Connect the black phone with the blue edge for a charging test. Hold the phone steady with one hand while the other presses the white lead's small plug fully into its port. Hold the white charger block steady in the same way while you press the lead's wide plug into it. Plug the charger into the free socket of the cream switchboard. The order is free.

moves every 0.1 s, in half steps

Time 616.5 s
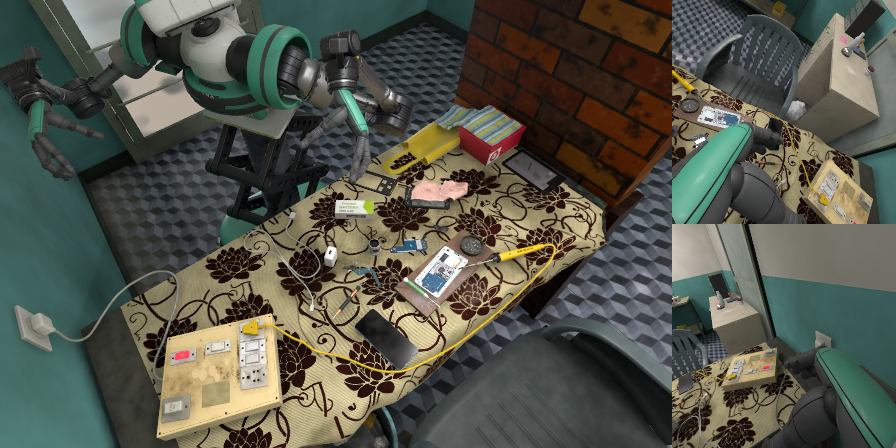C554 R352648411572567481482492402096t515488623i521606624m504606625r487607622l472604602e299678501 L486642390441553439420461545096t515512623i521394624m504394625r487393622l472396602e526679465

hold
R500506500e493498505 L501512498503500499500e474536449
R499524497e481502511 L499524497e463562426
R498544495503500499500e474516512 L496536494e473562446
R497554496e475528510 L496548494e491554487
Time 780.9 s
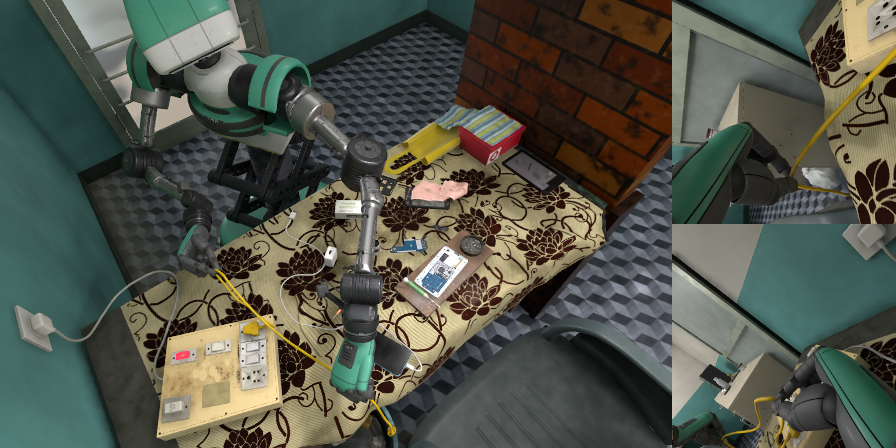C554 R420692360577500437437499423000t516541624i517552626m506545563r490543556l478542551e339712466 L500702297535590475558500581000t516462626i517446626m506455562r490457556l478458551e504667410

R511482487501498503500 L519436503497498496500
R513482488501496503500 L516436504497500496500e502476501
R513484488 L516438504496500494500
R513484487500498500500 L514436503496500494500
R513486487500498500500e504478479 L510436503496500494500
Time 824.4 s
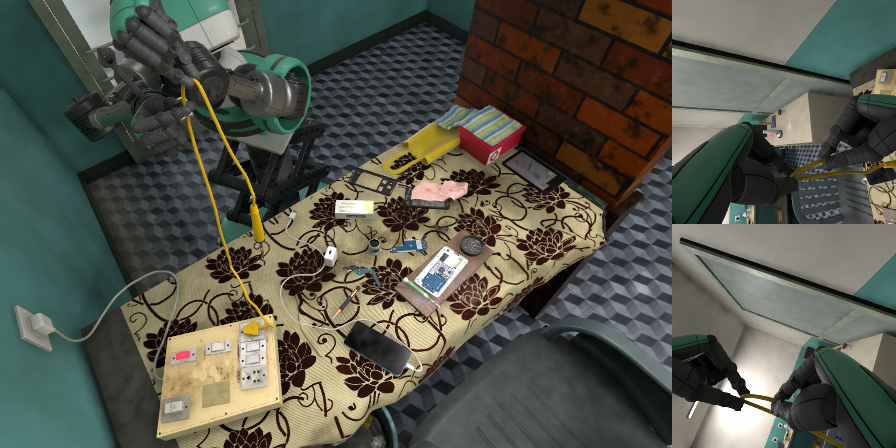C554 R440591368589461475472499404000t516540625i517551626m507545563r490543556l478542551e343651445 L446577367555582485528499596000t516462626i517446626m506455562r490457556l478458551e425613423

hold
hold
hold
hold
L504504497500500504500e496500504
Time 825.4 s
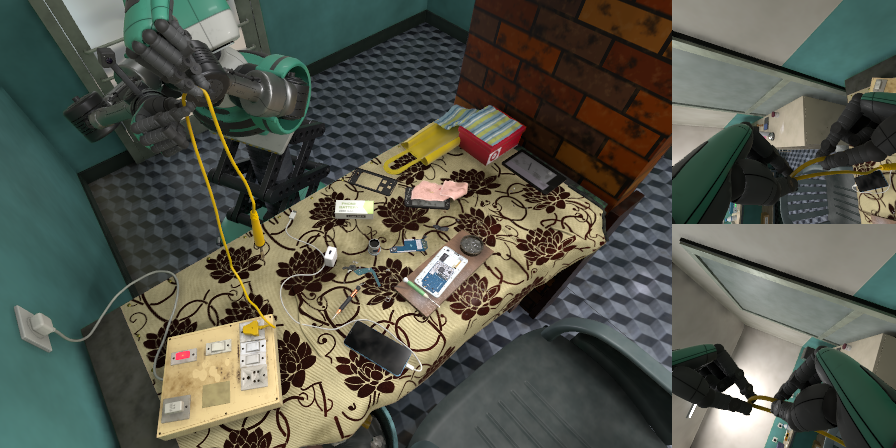C554 R440591368589461475472499404000t516540625i517551626m507545563r490543556l478542551e343651445 L449580365547587487528499596000t516462626i517446626m506455562r490457556l478458551e426612424

L509518496503500508500e495508497
L507520495502500510500e493508496
L508522497502500510500e488510496
L509524500503500508500e489512495
L507524499503500508500e491510496
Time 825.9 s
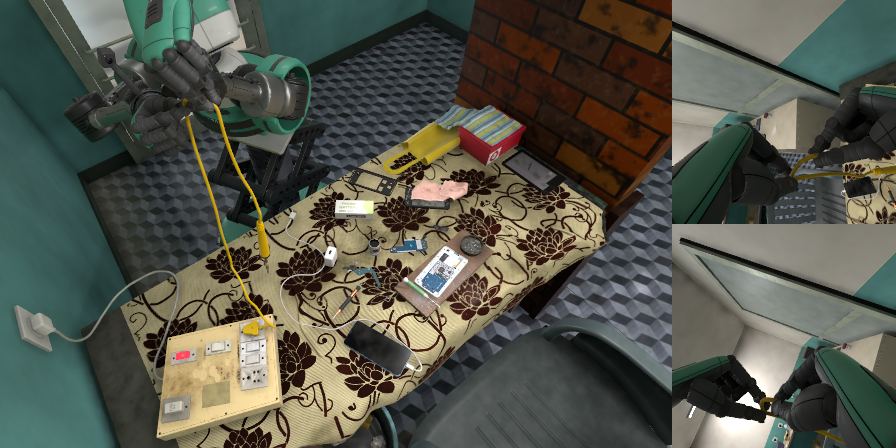C554 R440591368589461475472499404000t516540625i517551626m507545563r490543556l478542551e343651445 L451586364540591489528500596000t516462626i517446626m506455562r490457556l478458551e424615423

L505520498503500508500e493508496
L503512499
hold
hold
hold
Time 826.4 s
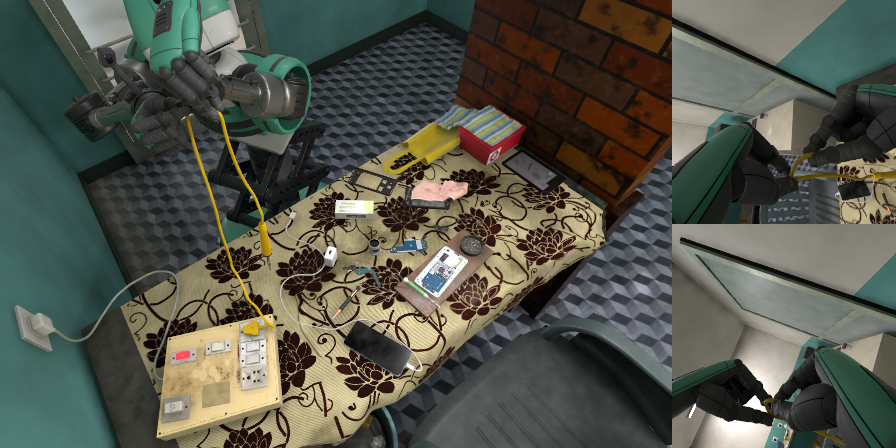C554 R440591368589461475472499404000t516541625i517551626m507545563r490543556l478542551e343651445 L451588364537592490528500596000t516462626i517446626m506455562r490457556l478458551e423616422

hold
hold
hold
hold
hold
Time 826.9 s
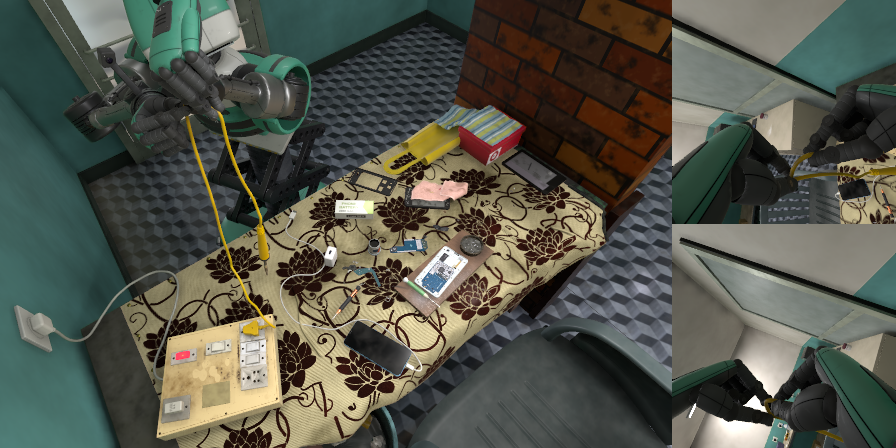C554 R440591368589461475472499404000t516541625i517551626m507545563r490543556l478542551e343651445 L451588364537592490528500596000t516462626i517446626m506455562r490457556l478458551e423616422

hold
hold
hold
hold
hold
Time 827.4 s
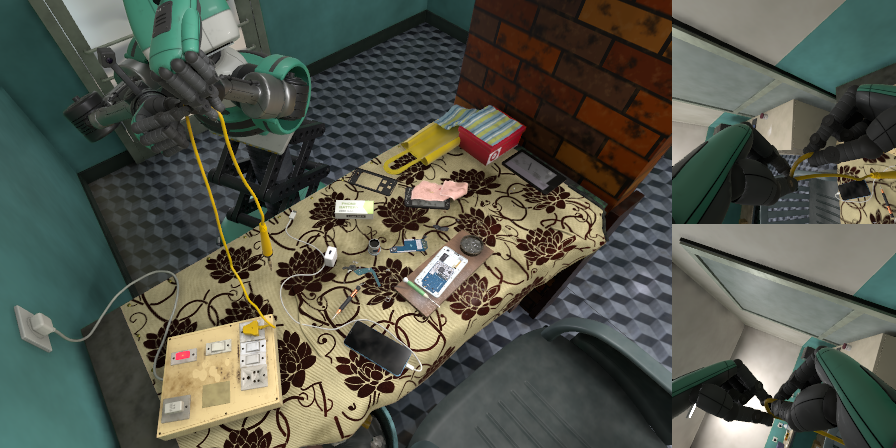C554 R440591368589461475472499404000t516541625i517551626m507545563r490543556l478542551e343651445 L451588364537592490528500596000t516462626i517446626m506455562r490457556l478458551e423616422

hold
hold
hold
hold
hold
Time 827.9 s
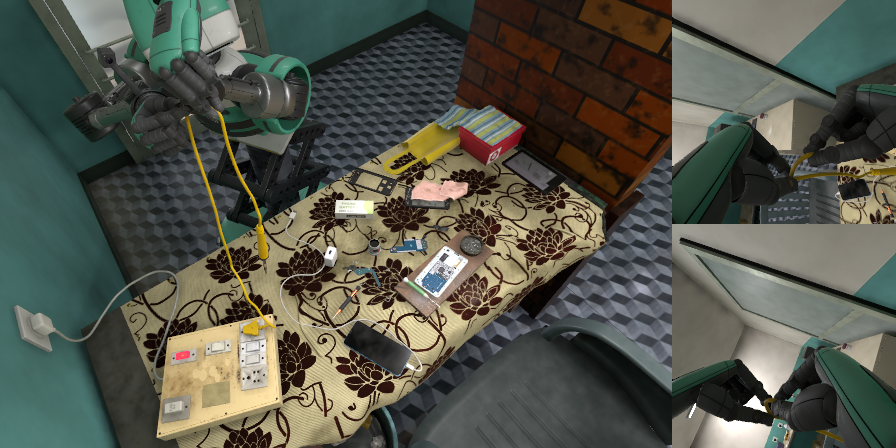C554 R440591368589461475472499404000t516541625i517551626m507545563r490543556l478542551e343651445 L451588364537592490528500596000t516462626i517446626m506455562r490457556l478458551e423616422

hold
hold
hold
hold
hold
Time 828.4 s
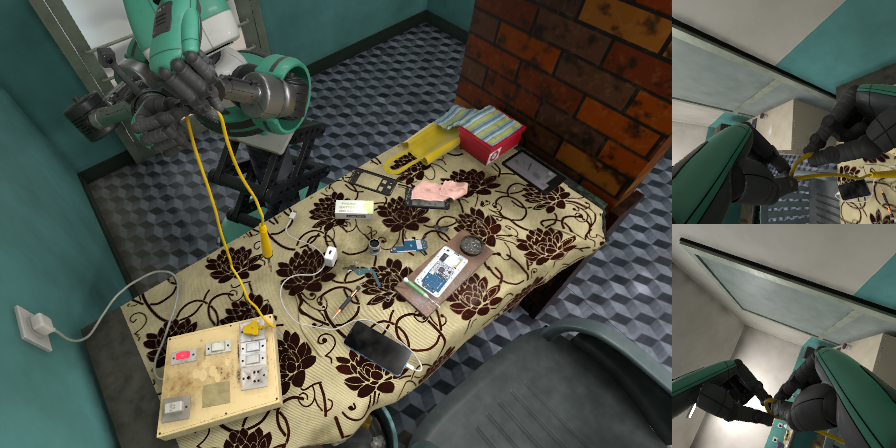C554 R440591368589461475472499404000t516541625i517551626m507545563r490543556l478542551e343651445 L451588364537592490528500596000t516462626i517446626m506455562r490457556l478458551e423616422

hold
hold
hold
hold
hold
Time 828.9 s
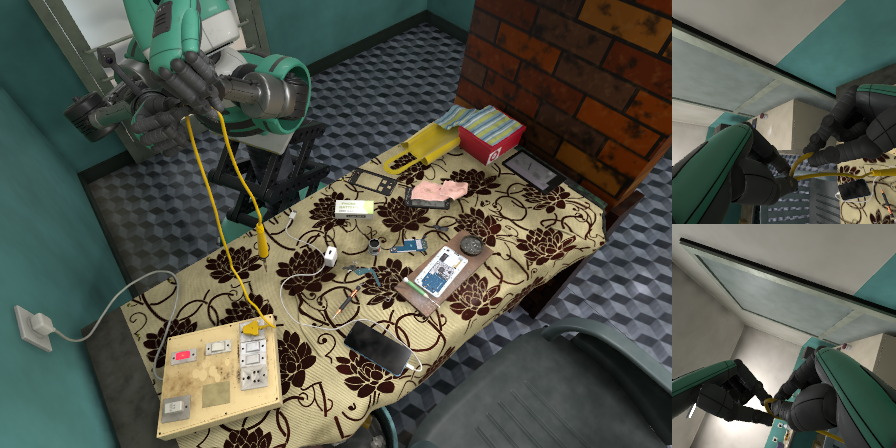C554 R440591368589461475472499404000t516541625i517551626m507545563r490543556l478542551e343651445 L451588364537592490528500596000t516462626i517446626m506455562r490457556l478458551e423616422

hold
hold
hold
hold
hold
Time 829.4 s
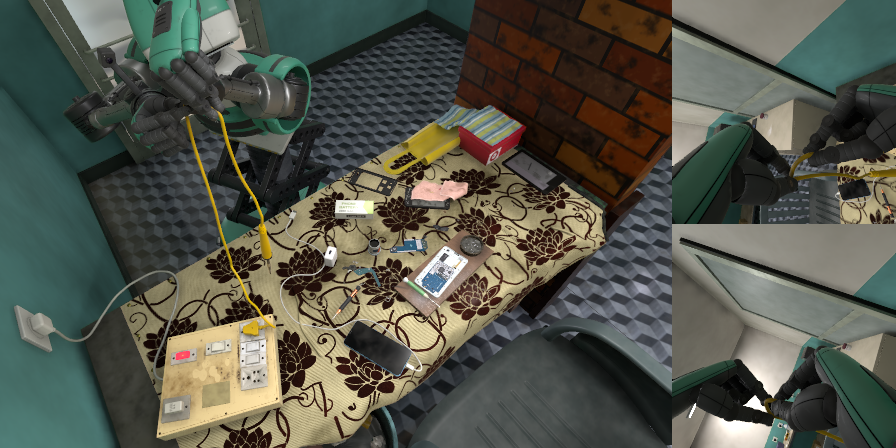C554 R440591368589461475472499404000t516541625i517551626m507545563r490543556l478542551e343651445 L451588364537592490528500596000t516462626i517446626m506455562r490457556l478458551e423616422

hold
hold
hold
hold
hold
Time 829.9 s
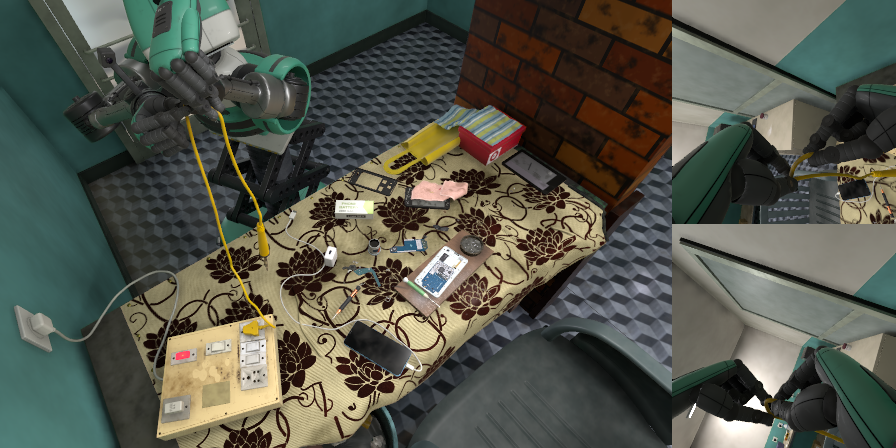C554 R440591368589461475472499404000t516541625i517551626m507545563r490543556l478542551e343651445 L451588364537592490528500596000t516462626i517446626m506455562r490457556l478458551e423616422

hold
hold
hold
hold
hold
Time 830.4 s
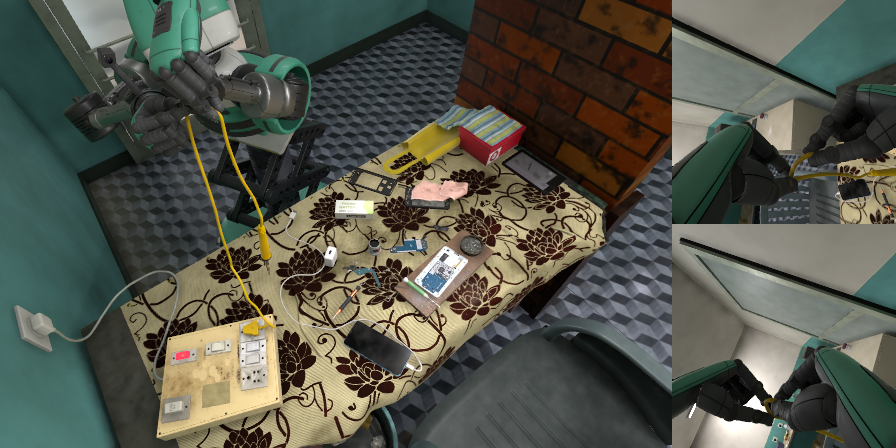C554 R440591368589461475472499404000t516541625i517551626m507545563r490543556l478542551e343651445 L451588364537592490528500596000t516462626i517446626m506455562r490457556l478458551e423616422

hold
hold
hold
hold
hold
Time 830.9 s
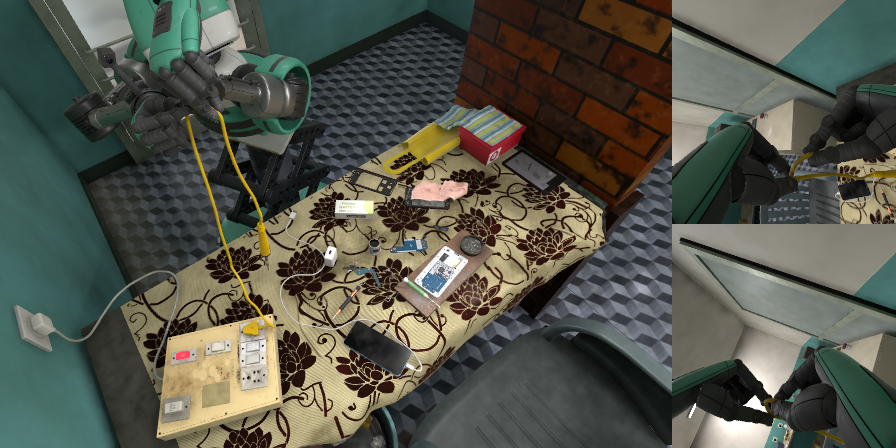C554 R440591368589461475472499404000t516541625i517551626m507545563r490543556l478542551e343651445 L451588364537592490528500596000t516462626i517446626m506455562r490457556l478458551e423616422

hold
hold
hold
hold
hold
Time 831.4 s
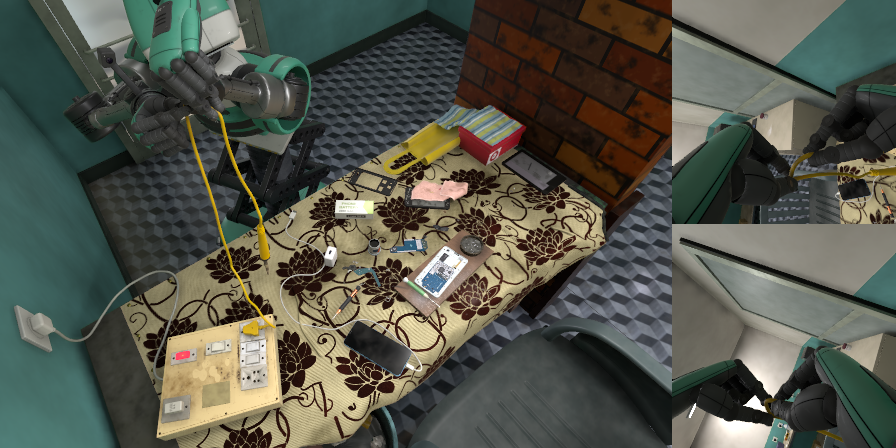C554 R440591368589461475472499404000t516541625i517551626m507545563r490543556l478542551e343651445 L451588364537592490528500596000t516462626i517446626m506455562r490457556l478458551e423616422

hold
hold
hold
hold
hold
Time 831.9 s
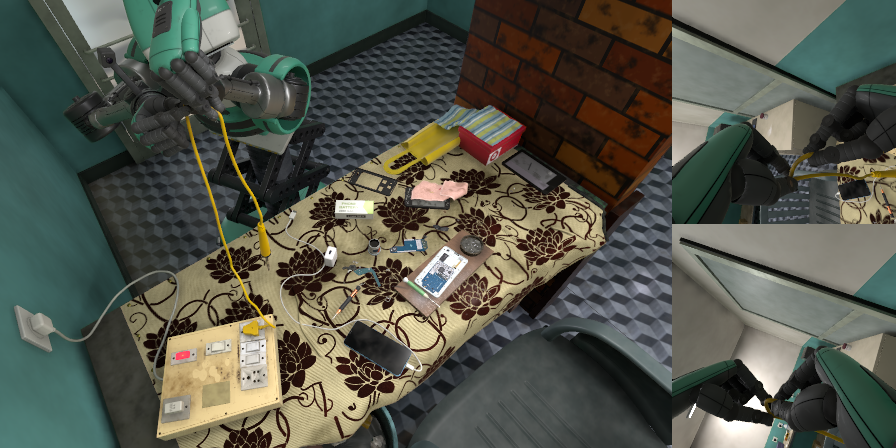C554 R440591368589461475472499404000t516541625i517551626m507545563r490543556l478542551e343651445 L451588364537592490528500596000t516462626i517446626m506455562r490457556l478458551e423616422

hold
hold
hold
hold
hold
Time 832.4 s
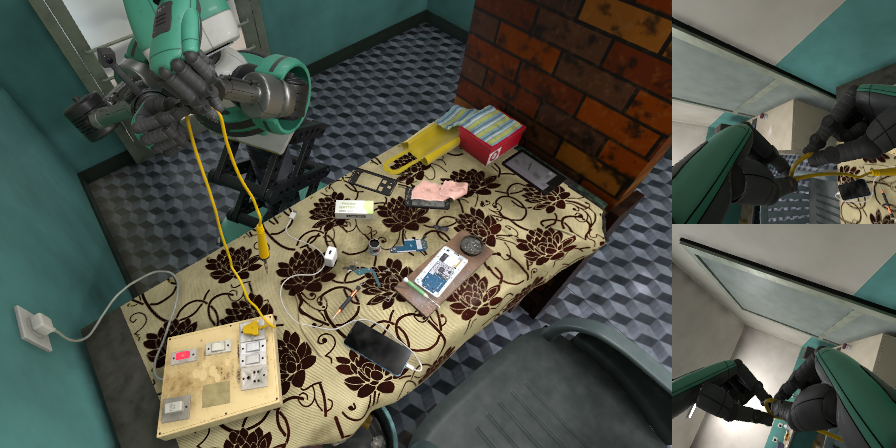C554 R440591368589461475472499404000t516541625i517551626m507545563r490543556l478542551e343651445 L451588364537592490528500596000t516462626i517446626m506455562r490457556l478458551e423616422

hold
hold
hold
hold
hold
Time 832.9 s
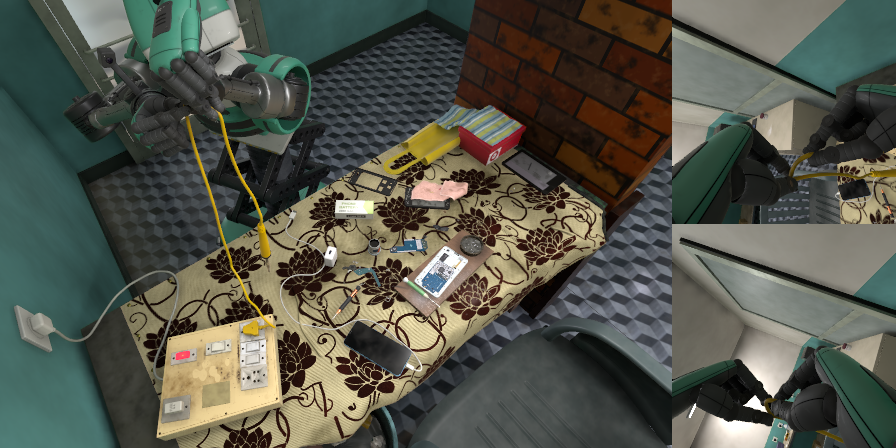C554 R440591368589461475472499404000t516541625i517551626m507545563r490543556l478542551e343651445 L451588364537592490528500596000t516462626i517446626m506455562r490457556l478458551e423616422

hold
hold
hold
hold
hold
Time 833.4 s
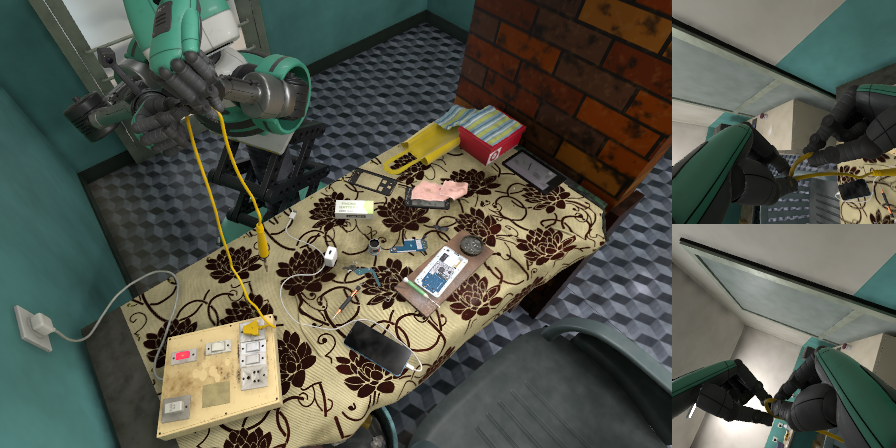C554 R440591368589461475472499404000t516541625i517551626m507545563r490543556l478542551e343651445 L451588364537592490528500596000t516462626i517446626m506455562r490457556l478458551e423616422

hold
hold
hold
hold
hold
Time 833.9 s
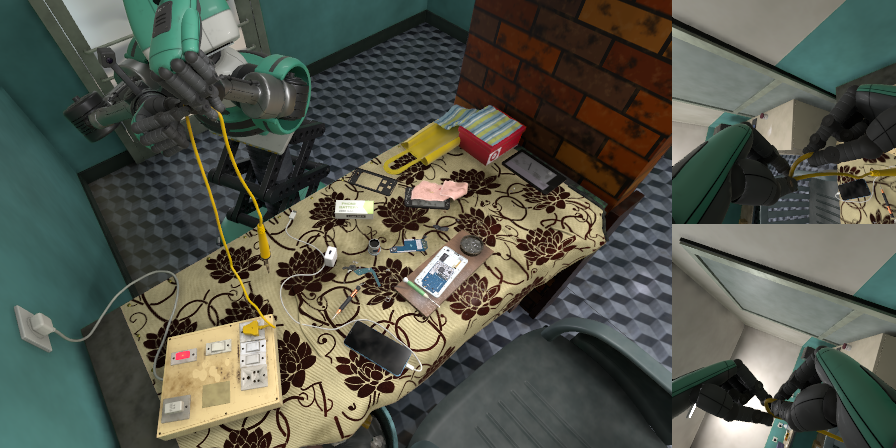C554 R440591368589461475472499404000t516541625i517551626m507545563r490543556l478542551e343651445 L451588364537592490528500596000t515462626i517446626m506455562r490457556l478458551e423616422

hold
hold
hold
hold
hold
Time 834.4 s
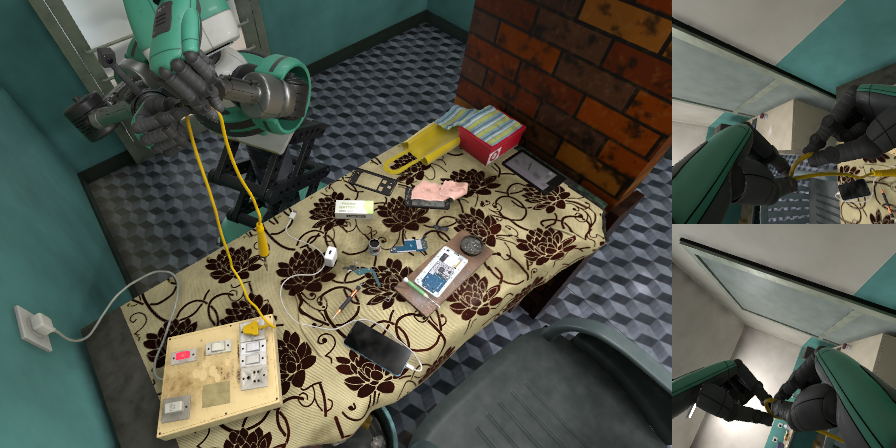C554 R440591368589461475472499404000t516541625i517551626m507545563r490543556l478542551e343651445 L451588364537592490528500596000t515462626i517446626m506455562r490457556l478458551e423616422

hold
R502494501 L500502500501500503500
R502490501 L502506501502500505500
R501490503 L502508501503500508500e497498505
R499490502 L502510501503500508500e496496507
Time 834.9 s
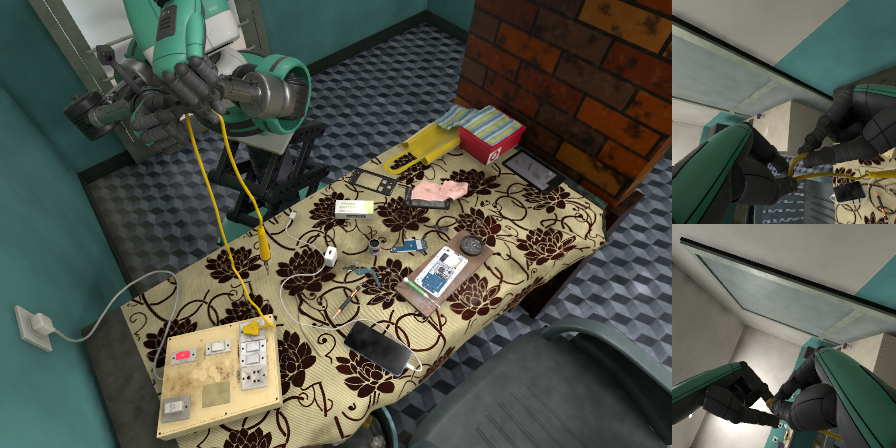C554 R440590368589461475472499404000t516541625i517551626m507545563r490543556l478542551e344650445 L451590364534594491527499596000t515462626i517446626m506455562r490457556l478458551e423616422

R497488501 L502508501502500510500e497498505
R497488501 L502508501503500508500e498498504
R499486502 L504508502503500508500e498498504
R499488502500500500500 L504512500503500508500e498498504
R497488501 L504512500503500508500
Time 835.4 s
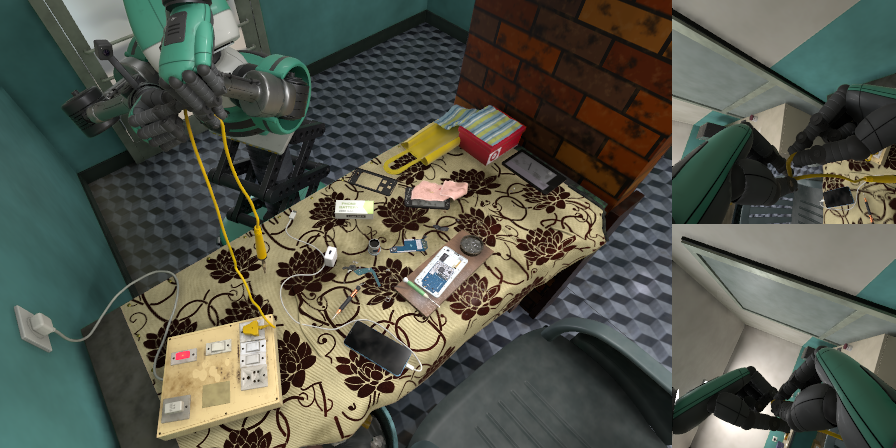C554 R440588368589462475472499404000t516541624i517551626m507545563r490543556l478542551e344647445 L451592364526596493528499596000t515461626i517446626m506455562r490457556l478458551e422615424

R495488502 L504512497503500508500
R495488502 L505512498503500508500
L507514499503500508500
L507516499501500507500e494502504
L507516499501500507500
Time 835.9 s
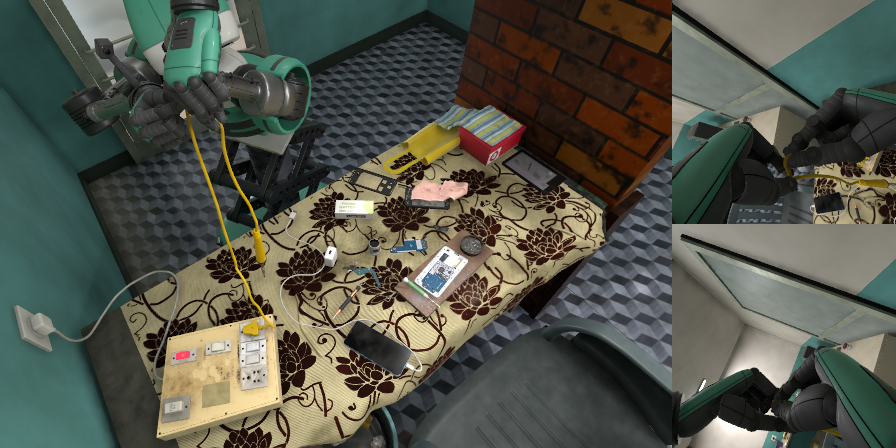C554 R441588368589463475473499404000t516541624i517551626m507545563r490543556l478542551e344647445 L451594364518598495528500596000t516461626i517446626m506455562r490457556l478458551e422614424

hold
hold
hold
hold
L506510496
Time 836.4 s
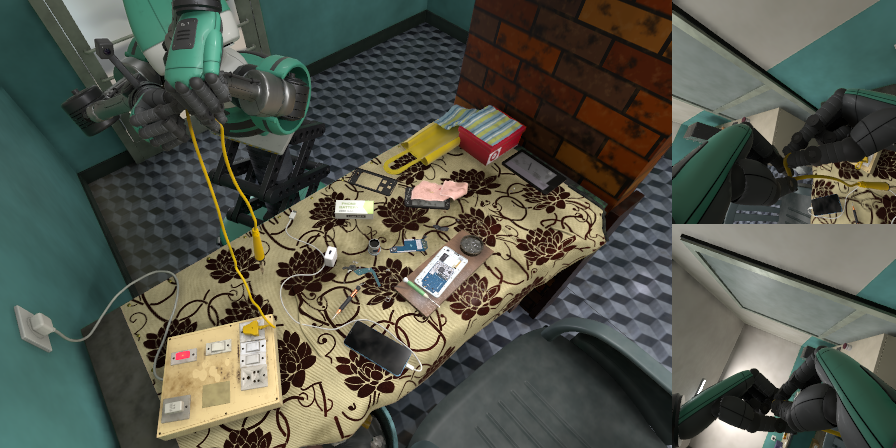C554 R441588368589463475473499404000t516541624i517551626m507545563r490543556l478542551e344647445 L451594365517598495528500596000t516461626i517446626m506455562r490457556l478458551e422614425

hold
hold
hold
hold
hold
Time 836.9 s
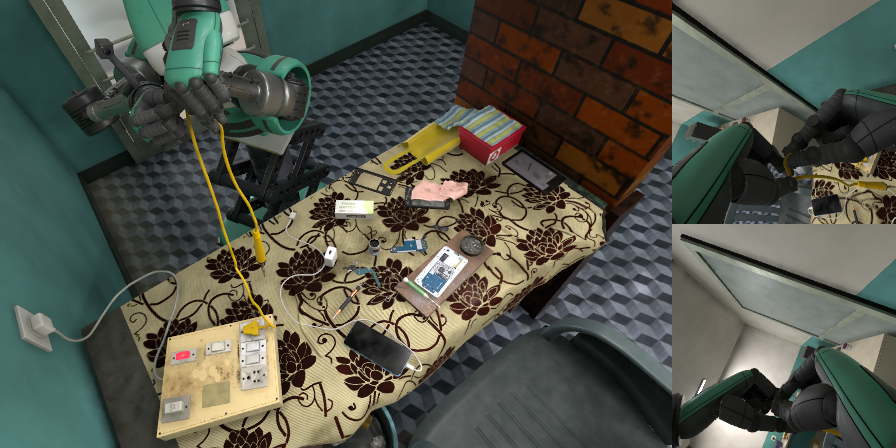C554 R441588368589463475473499404000t516541624i517551626m507545563r490543556l478542551e344647445 L451594364517598495528500596000t516461626i517446626m506455562r490457556l478458551e422614425

hold
hold
L500500500
L495492502500500500500t501482493i502517493m500500502r500501501l500500501
L496492503t500501498i499498499m500501506r500503503l500501503
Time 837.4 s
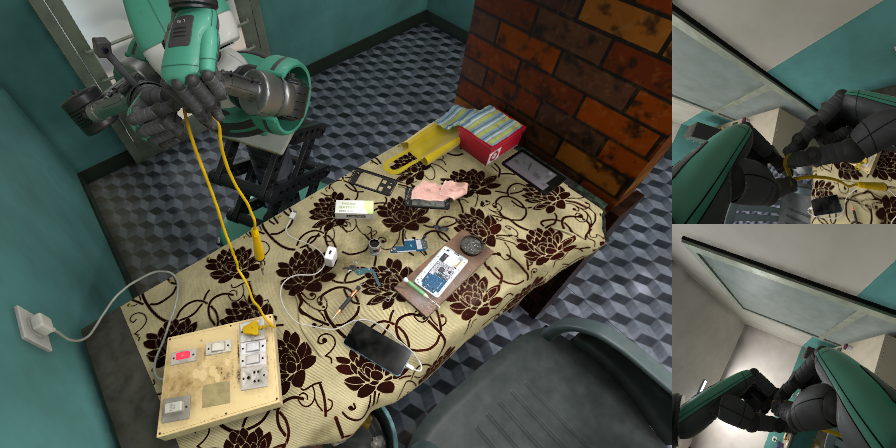C554 R440587368589462475472499404000t516541624i517551626m507545563r490543556l478542551e344646445 L450593365517598495528500596000t515462626i516446626m506455564r490457556l478458551e423613425

L499498502t500520499i499478500m500503509r500502505l501502507
Lt500524499i499474499m500502506r500502509l501502504
L502500501t500523499i499477499m500500502
L514492498t500510499i500491499m500500502l500500502
L528484494i500498500m500499504l500500503
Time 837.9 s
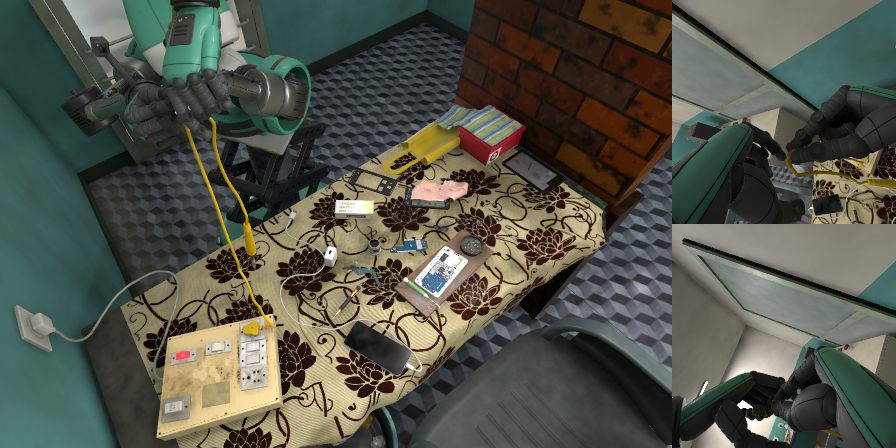C554 R440587368589461475472499404000t516541624i517551626m507545563r490543556l478542551e344646445 L452592364517598495528500596033t515486624i515420625m506457572r490460566l478461557e424613425

L538480492i500501500l500500502
L544482488l500500502
L554486482
L564492476e558490478
L576502469e563496473
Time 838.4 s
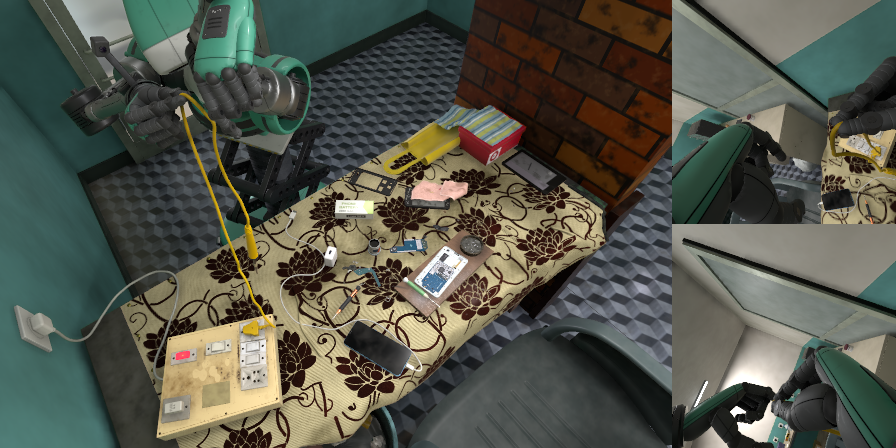C554 R440587368589461475472499404000t516541624i517551626m507545563r490543556l478542551e344646445 L465589359517598495528500596033t515486624i515421625m506456575r490460566l478461560e436608422

L583512463498502499500t500499500e561500477
L581526458496506494500
L572538455494512490500
L556554452490518484500
L543564450488522479500
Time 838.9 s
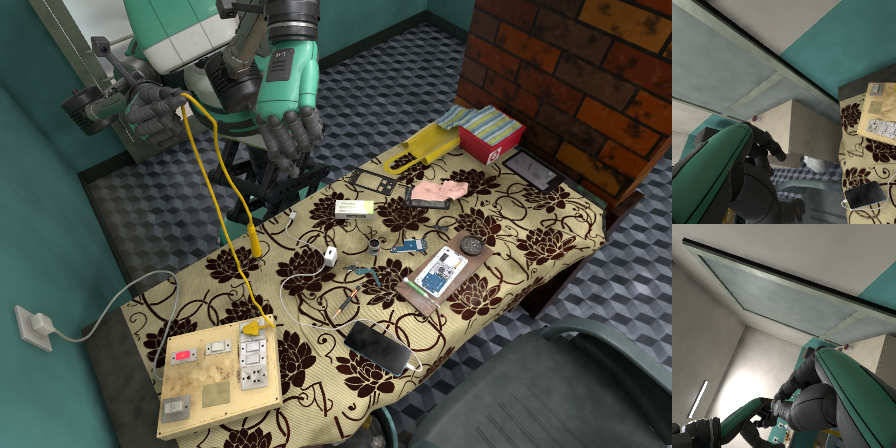C554 R440587368589461475472499404000t516541624i517551626m507545563r490543556l478542551e344646445 L484599347525596488538502592033t515486624i515421625m506456575r490460566l478461560e446612415

L529570452488526476500
L520570456486528475500
L516570459486528475500
L515568461488526476500
L515560465488522479500
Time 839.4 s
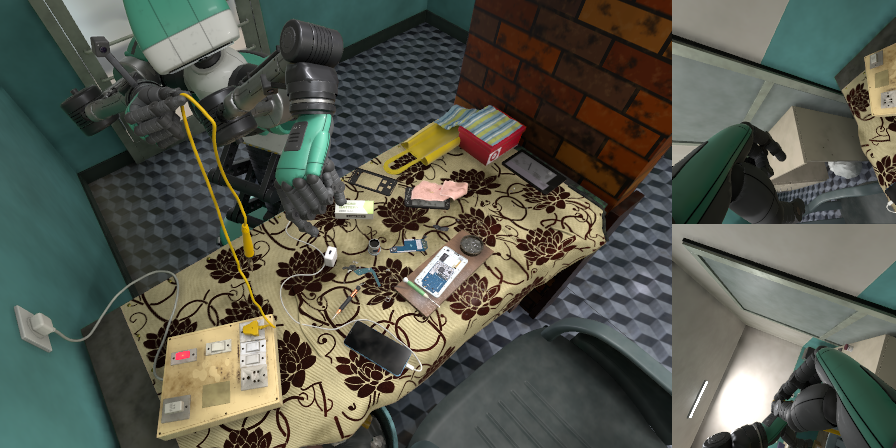C554 R440587368589461475472499404000t516541624i517551626m507545563r490543556l478542551e344646445 L490617335539587469559502581033t515486624i515421625m506456575r490460566l478461560e439625406

L512550472491520482500
L507534481493514487500
L504520488496508491500
L502508496
L500502500
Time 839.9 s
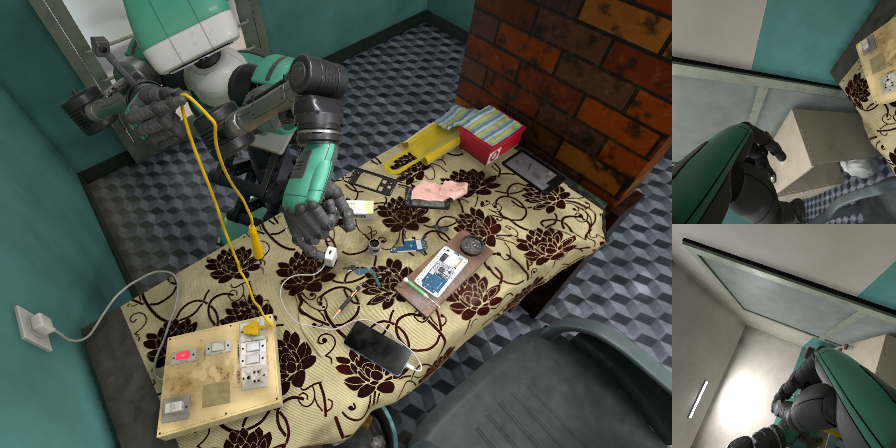C554 R440587368589461475472499404000t516541624i517551626m507545563r490543556l478542551e344646445 L491623331544581462566500575033t515486624i515421625m506456575r490460566l478461560e436632404

hold
hold
hold
hold
hold
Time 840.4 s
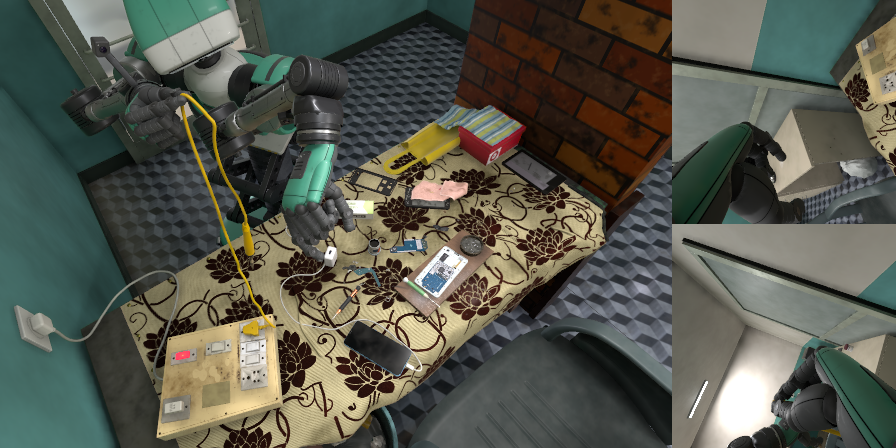C554 R440587368589461475472499404000t516541624i517551626m507545563r490543556l478542551e344646445 L491623331544581462566500575033t515486624i515421625m506456575r490460566l478461560e436632404

hold
hold
hold
hold
hold
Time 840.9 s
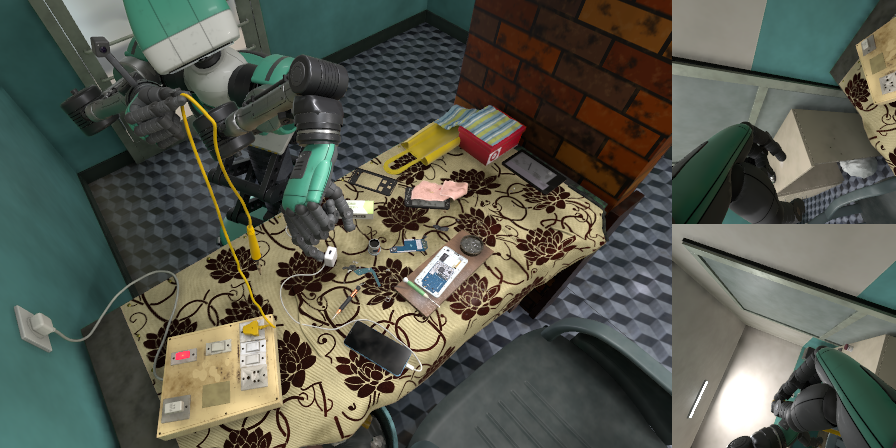C554 R440587368589461475472499404000t516541624i517551626m507545563r490543556l478542551e344646445 L491623331544581462566500575033t515486624i515421625m506456575r490460566l478461560e436632404

hold
hold
hold
hold
hold
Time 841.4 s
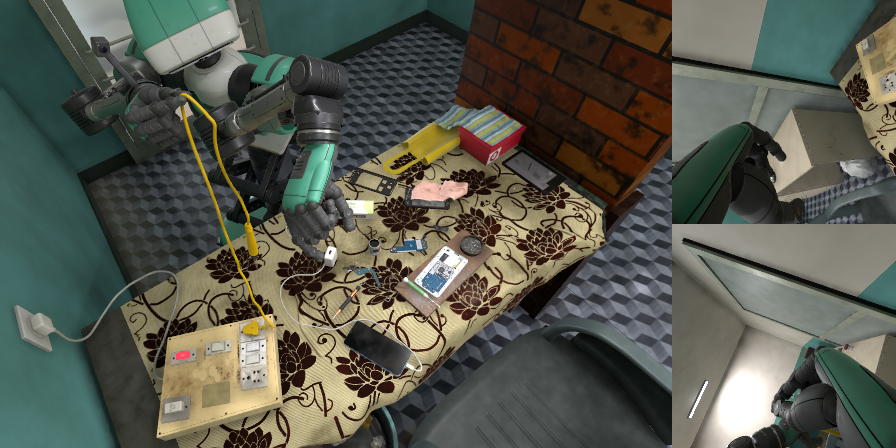C554 R440587368589461475472499404000t516541624i517551626m507545563r490543556l478542551e344646445 L491623331544581462566500575033t515486624i515421625m506456575r490460566l478461560e436632404

hold
hold
hold
hold
hold
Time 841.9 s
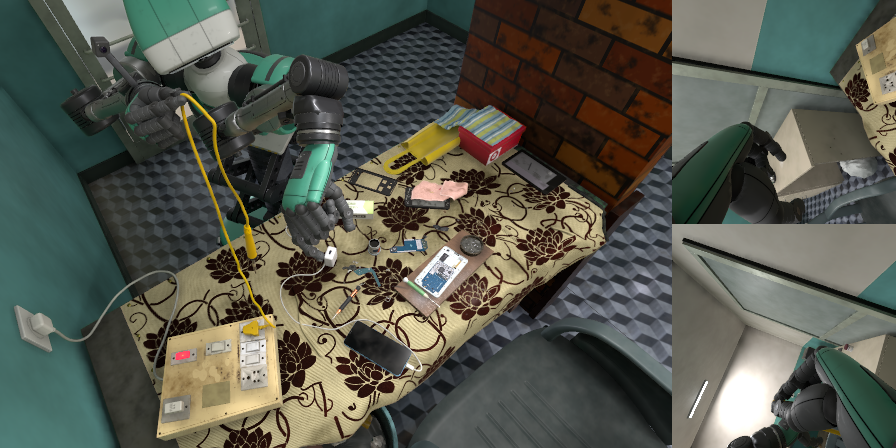C554 R440587368589461475472499404000t516541624i517551626m507545563r490543556l478542551e344646445 L491623331544581462566500575033t515486624i515421625m506456575r490460566l478461560e436632404

hold
hold
hold
hold
hold
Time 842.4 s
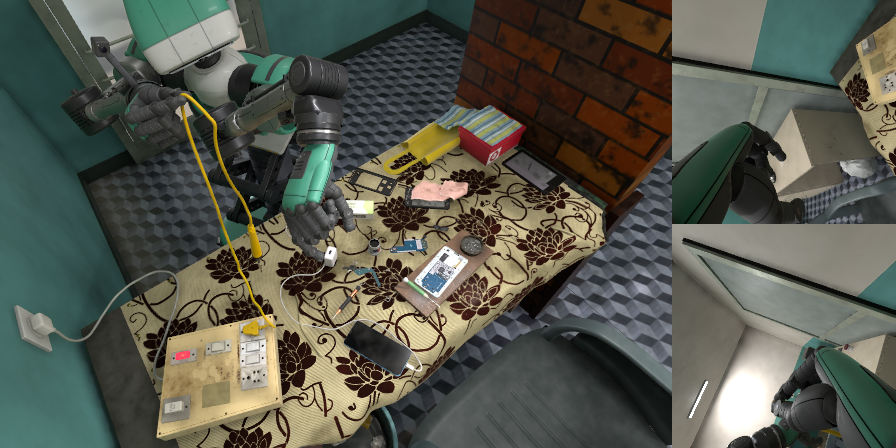C554 R440587368589461475472499404000t516541624i517551626m507545563r490543556l478542551e344646445 L491623331544581462566500575033t515486624i515421625m506456575r490460566l478461560e436632404

hold
hold
hold
hold
hold
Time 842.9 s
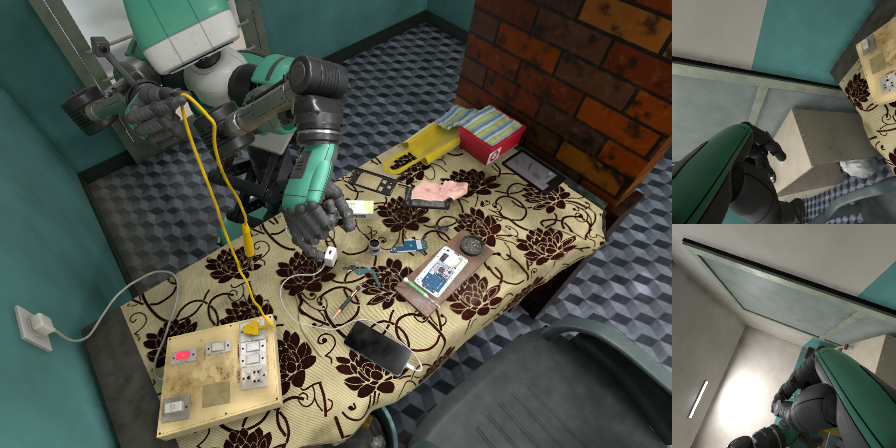C554 R440587368589461475472499404000t516541624i517551626m507545563r490543556l478542551e344646445 L491623331544581462566500575033t515486624i515421625m506456575r490460566l478461560e436632404

hold
hold
hold
hold
hold
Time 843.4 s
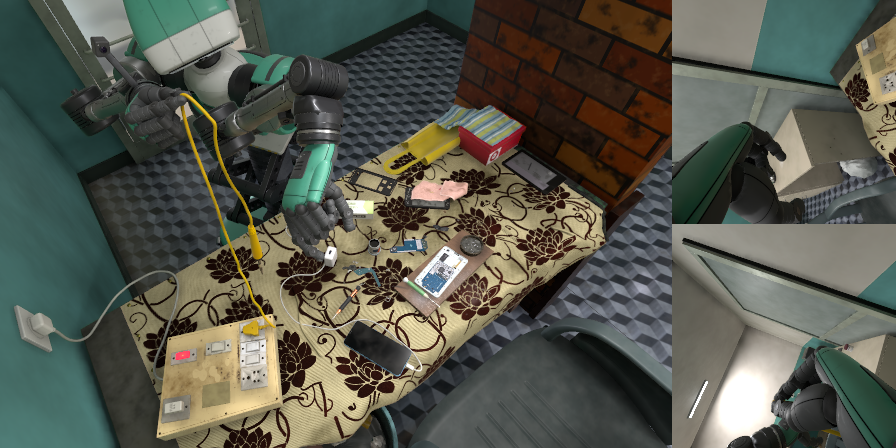C554 R440587368589461475472499404000t516541624i517551626m507545563r490543556l478542551e344646445 L491623331544581462566500575033t515486624i515421625m506456575r490460566l478461560e436632404

hold
hold
hold
hold
hold
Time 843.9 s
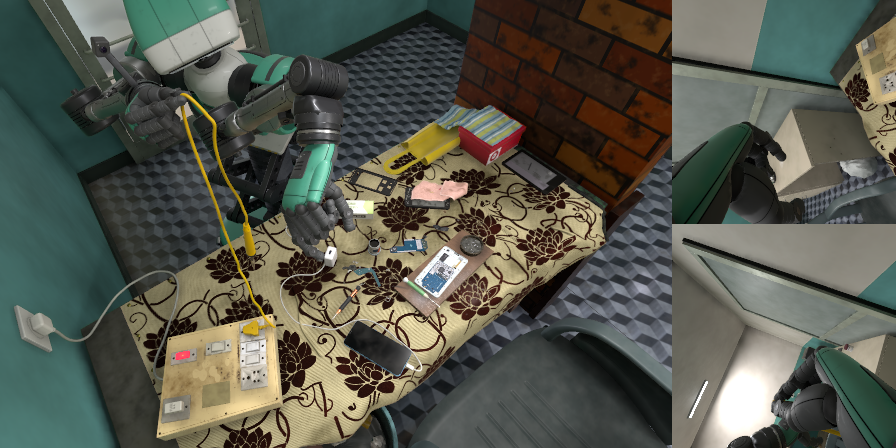C554 R440587368589461475472499404000t516541624i517551626m507545563r490543556l478542551e344646445 L491623331544581462566500575033t515486624i515421625m506456575r490460566l478461560e436632404

hold
hold
hold
hold
hold
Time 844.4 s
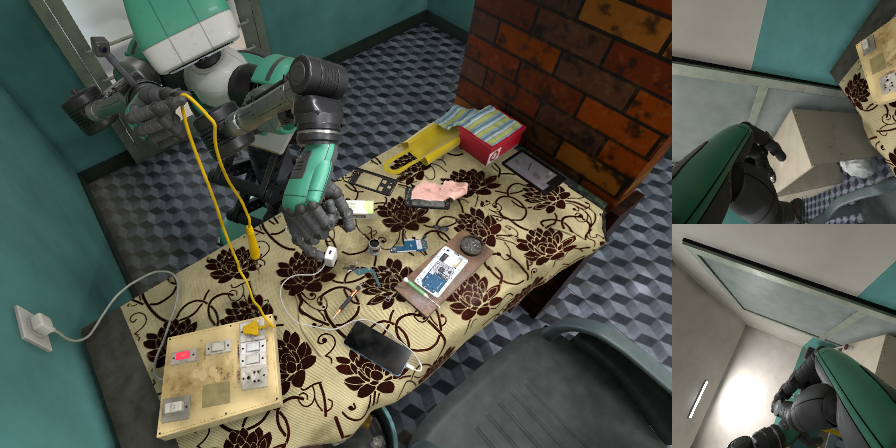C554 R440587368589461475472499404000t516541624i517551626m507545563r490543556l478542551e344646445 L491623331544581462566500575033t515486624i515421625m506456575r490460566l478461560e436632404

hold
hold
hold
hold
hold
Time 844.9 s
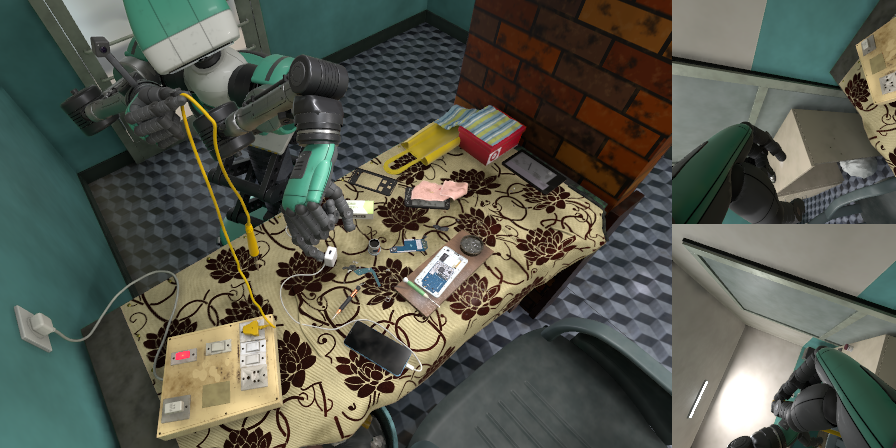C554 R440587368589461475472499404000t516541624i517551626m507545563r490543556l478542551e344646445 L491623331544581462566500575033t515486624i515421625m506456575r490460566l478461560e436632404

hold
hold
hold
hold
hold
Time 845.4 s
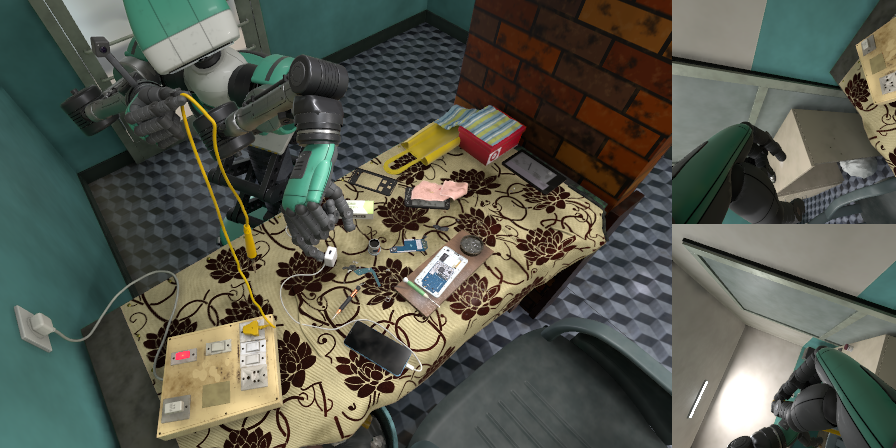C554 R440587368589461475472499404000t516541624i517551626m507545563r490543556l478542551e344646445 L491623331544581462566500575033t515486624i515421625m506456575r490460566l478461560e436632404

hold
hold
hold
hold
hold
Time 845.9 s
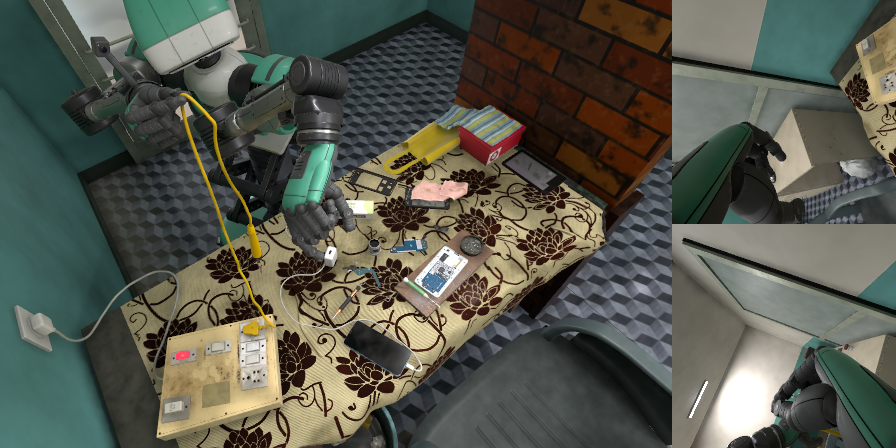C554 R440587368589461475472499404000t516541624i517551626m507545563r490543556l478542551e344646445 L491623331544581462566500575033t515486624i515421625m506456575r490460566l478461560e436632404

hold
hold
hold
hold
hold
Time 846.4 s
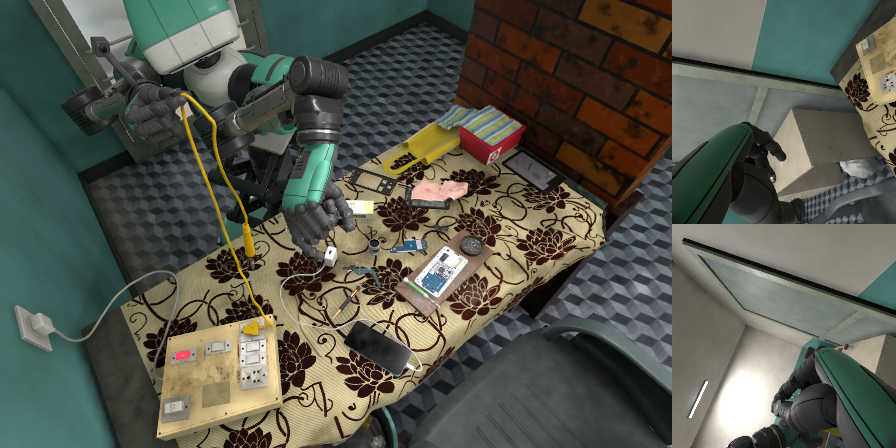C554 R440587368589461475472499404000t516541624i517551626m507545563r490543556l478542551e344646445 L491623331544581462566500575033t515486624i515421625m506456575r490460566l478461560e436632404

hold
hold
hold
hold
hold
